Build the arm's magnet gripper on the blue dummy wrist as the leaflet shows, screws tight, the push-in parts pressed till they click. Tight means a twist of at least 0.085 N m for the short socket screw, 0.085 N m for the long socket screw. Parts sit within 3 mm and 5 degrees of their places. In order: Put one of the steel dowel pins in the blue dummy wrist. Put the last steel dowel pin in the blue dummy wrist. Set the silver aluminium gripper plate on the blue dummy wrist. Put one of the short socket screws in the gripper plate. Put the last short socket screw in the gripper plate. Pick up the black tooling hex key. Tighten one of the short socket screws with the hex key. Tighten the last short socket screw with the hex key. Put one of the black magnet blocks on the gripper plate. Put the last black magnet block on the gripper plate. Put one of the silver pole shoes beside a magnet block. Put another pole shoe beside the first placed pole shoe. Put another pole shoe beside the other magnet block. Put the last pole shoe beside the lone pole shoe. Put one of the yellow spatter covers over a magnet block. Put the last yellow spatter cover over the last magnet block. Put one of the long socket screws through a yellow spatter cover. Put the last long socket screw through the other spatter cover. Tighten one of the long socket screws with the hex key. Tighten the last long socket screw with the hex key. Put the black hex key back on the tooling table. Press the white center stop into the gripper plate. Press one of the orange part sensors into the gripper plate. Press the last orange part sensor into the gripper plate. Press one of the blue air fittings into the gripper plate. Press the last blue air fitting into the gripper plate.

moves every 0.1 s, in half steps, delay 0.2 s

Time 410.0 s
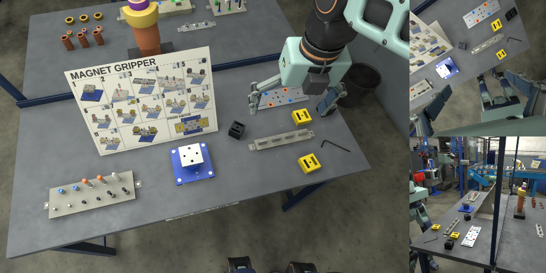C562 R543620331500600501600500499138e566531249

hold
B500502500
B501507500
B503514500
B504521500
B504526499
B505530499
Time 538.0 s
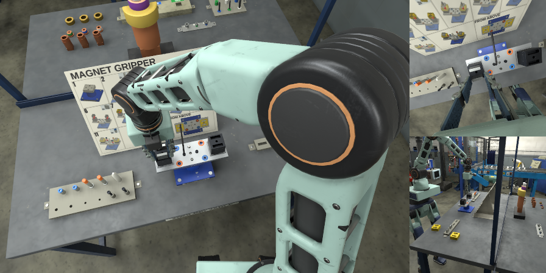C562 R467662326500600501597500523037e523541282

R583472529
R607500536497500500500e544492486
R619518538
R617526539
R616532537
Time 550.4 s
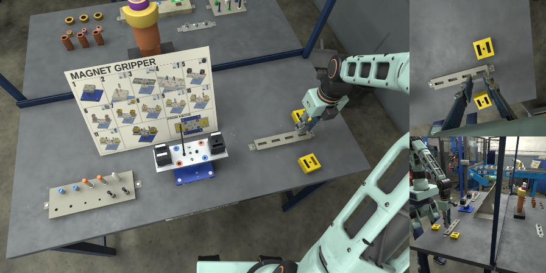C562 R580685358501600501597499523029e573558293

R399450467
R397454463
R397456463
R395458465
R395458465
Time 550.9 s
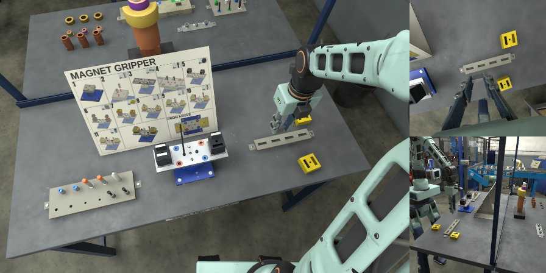C562 R554670349501600501597499523029e558544283

R395458465
R394460463
R394466463
R399480467
R412496470
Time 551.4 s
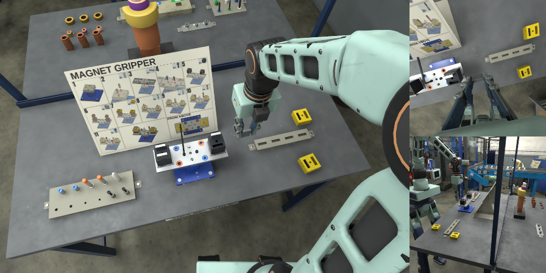C562 R524659340501600501597499523029e544537273

R442514481
R474526492e504508522
R492522499
hold
hold
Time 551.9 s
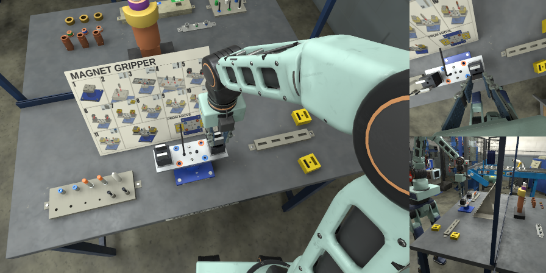C562 R507661335500600500597500523029e538536273

hold
hold
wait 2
R500506500
R502512499
R502512499
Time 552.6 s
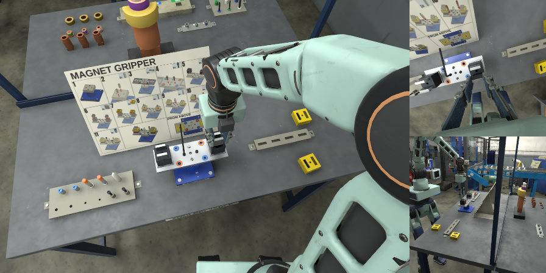C562 R507661335500600501597500523029e539536273

R500510500
R500506500
hold
hold
R500508500
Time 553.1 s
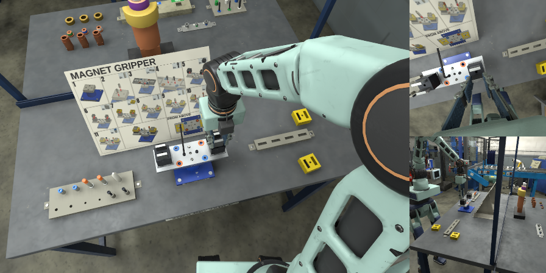C562 R508664335500600501597500523029e539537275

R500514500
R500510500
hold
hold
hold
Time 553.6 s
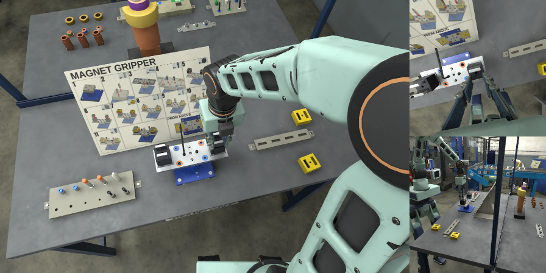C562 R508666335500600500597500523029e539538277

R500500500500500500514
R500500500500500500508
hold
hold
hold
hold
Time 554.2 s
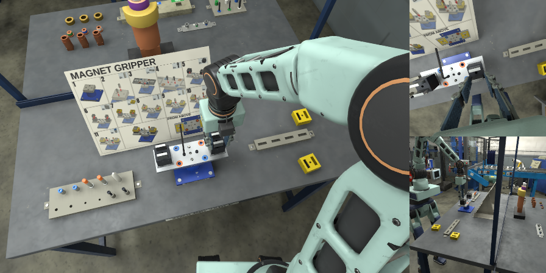C562 R508666335500600501597500523037e539538277

R500480500
R504460499500500500503
R526456498
R556468499500498500507
R586490500500496500500
